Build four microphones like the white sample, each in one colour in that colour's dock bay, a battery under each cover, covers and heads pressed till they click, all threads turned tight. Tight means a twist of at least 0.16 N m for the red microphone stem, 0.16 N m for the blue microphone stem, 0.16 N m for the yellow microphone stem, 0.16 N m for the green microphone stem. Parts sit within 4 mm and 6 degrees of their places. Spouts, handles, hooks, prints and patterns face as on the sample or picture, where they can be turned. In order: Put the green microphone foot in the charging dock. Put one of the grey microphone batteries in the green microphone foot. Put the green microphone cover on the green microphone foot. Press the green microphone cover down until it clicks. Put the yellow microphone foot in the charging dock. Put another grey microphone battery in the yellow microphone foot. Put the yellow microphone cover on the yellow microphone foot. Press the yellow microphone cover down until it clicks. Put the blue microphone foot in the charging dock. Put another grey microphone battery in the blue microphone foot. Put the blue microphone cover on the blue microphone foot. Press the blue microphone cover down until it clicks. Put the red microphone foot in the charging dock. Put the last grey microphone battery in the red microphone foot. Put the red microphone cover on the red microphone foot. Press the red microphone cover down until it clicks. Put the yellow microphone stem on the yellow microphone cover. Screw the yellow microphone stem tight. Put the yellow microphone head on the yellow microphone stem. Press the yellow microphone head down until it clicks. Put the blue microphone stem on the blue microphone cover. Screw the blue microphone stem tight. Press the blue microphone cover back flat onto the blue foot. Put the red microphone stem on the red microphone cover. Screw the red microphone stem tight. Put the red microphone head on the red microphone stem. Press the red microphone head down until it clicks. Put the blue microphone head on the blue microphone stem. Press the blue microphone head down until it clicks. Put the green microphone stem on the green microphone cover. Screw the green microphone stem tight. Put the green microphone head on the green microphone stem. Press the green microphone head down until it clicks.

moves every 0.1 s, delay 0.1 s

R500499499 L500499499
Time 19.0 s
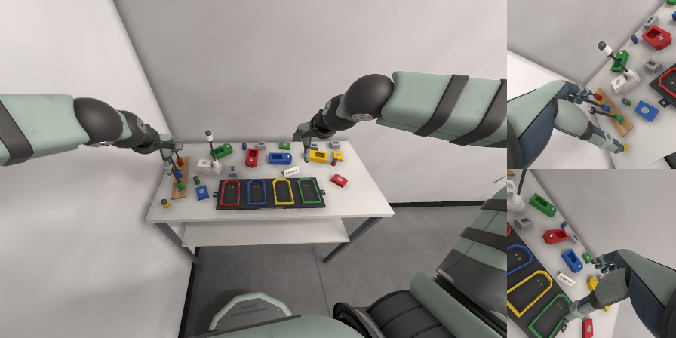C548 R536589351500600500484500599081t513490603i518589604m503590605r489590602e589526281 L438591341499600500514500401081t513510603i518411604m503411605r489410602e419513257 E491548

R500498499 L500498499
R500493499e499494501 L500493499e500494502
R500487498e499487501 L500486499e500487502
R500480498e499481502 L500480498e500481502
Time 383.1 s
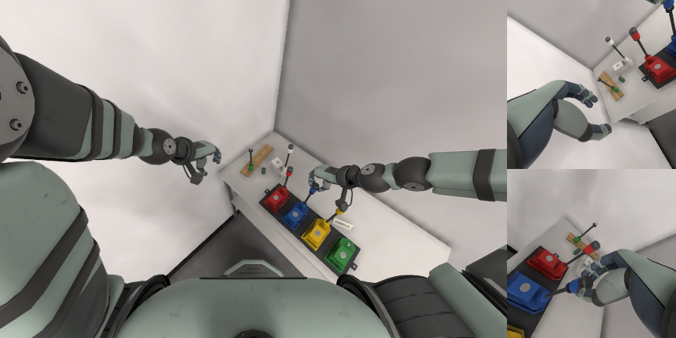C556 R551629318496600500442497581016t512522605i520550605m505551605r492536547e605531265 L466607323499600499450499414042t513488604i520434605m506434605r491466555e464506262 E500556

hold
Rt503513496i498492497m500496499
hold
hold
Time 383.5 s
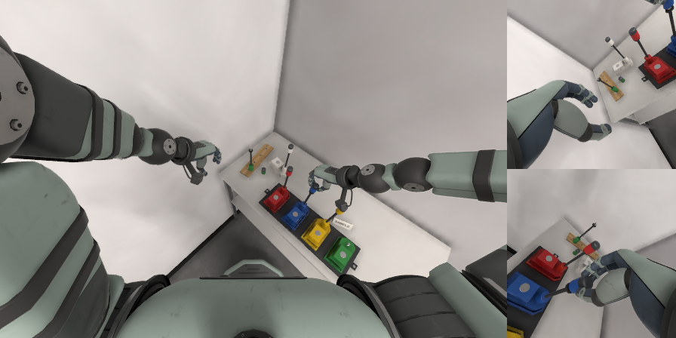C556 R551629318496600501442497581016t512522604i520550605m505551605r492536547e605531265 L466607323499600499450499414042t513488604i520434605m506434605r491466555e464506262 E500556

R499502499t504522492i498487495m500492496
R500505499t505534484i496480491m499485492r500500501
R500507499t506538480i496478489m499483491
R500510498t506538480i494478489r499500500
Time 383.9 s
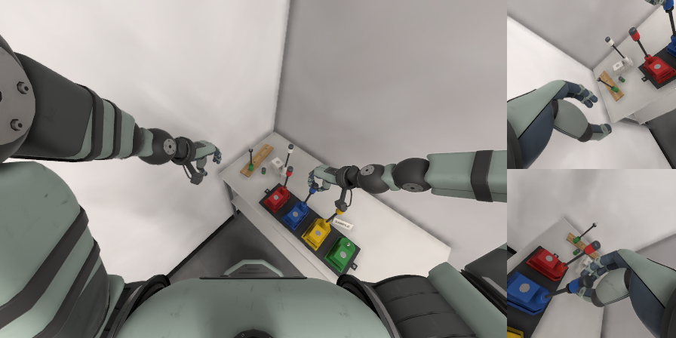C556 R551630319495600501442496581013t512524604i523549605m503550605r492536548e606532266 L466607323499600499450499414042t513488604i520434605m506434605r491466555e464506262 E500556

R500512499m501482491r500500499
R500514498t507537481i494481491m498480489
R500508499
R501502499
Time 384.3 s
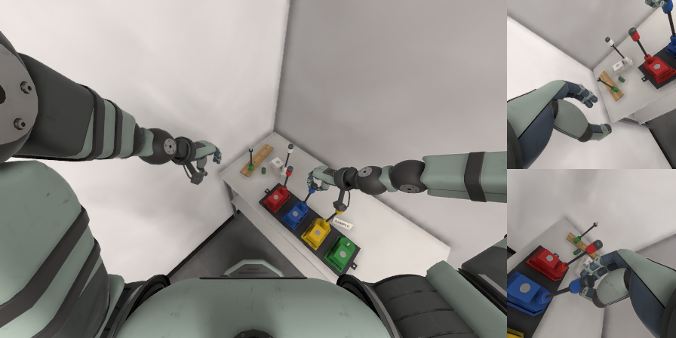C556 R551632319495600502442496581011t508526603i522548605m503551605r492536547e606533268 L466607323499600499450499414042t513488604i520434605m506434605r491466555e465506263 E500556

R501501499
R500501499
hold
hold
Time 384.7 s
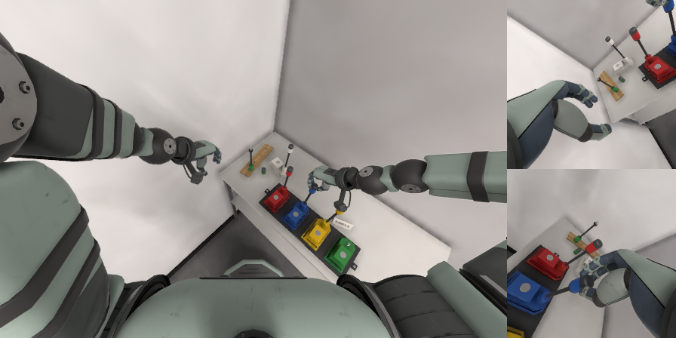C556 R551631318496600501442496581011t508526603i523548605m504552605r492536547e606532267 L466607323499600499450499414042t513488604i520434605m506434605r491466555e464506262 E500556

Rt507528487i494486494m500485492
Rt502510498i498495499m500494498
Rt501500500i501500500m501500500
R500501500500500500500t501499500i501500500m501501500
Ri501501499m501502500
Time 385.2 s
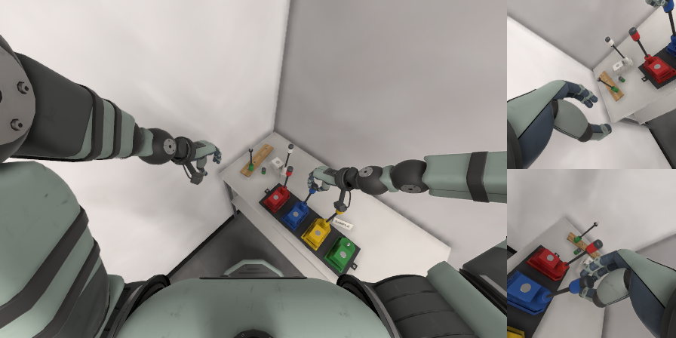C556 R551631318496600501442496581013t507524604i523549605m503552606r492536547e606532267 L466607323499600499450499414042t513488604i520434605m506434605r491466555e464506263 E500556

R500501499t500500499i500501500
Rt500499500i500503500m500503500
Rt502495500i501509500m500507500r500499502
Rt504492501i499513500m501510500r500499504
